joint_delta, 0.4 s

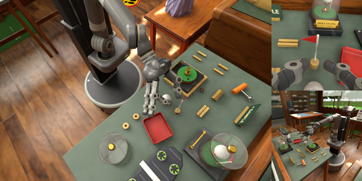R joints 78 -6 64 109 9 21 71, 689 -117 945, 81 -18 -56, -18 -98 6, 24, tips 0 -25 176, 30 125 157, 0 22 178, -30 123 159. Torso joints 398. Base. Camera 787 -382 1501, -37 31 -88, 74 66 -8

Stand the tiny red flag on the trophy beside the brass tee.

R502499501500503501497501t500500500i500500500m500500500r500502498 T497 B500500500
